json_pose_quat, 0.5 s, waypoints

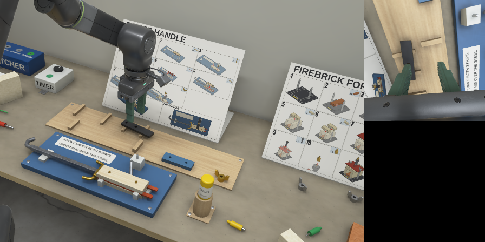R 423 -444 110, -1 0 -100, -74 67 0, 44. Base. Camera -494 -298 772, 77 -24 -59, -23 -97 10
{"arm": {"position": [0.423, -0.444, 0.110], "rotation": [0.003, 0.406, -0.914, -0.001], "gripper": 0.044}, "base": [0.000, 0.000, 0.000]}

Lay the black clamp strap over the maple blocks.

{"arm": {"position": [0.467, -0.457, 0.056], "rotation": [0.000, 0.391, -0.920, -0.001]}}
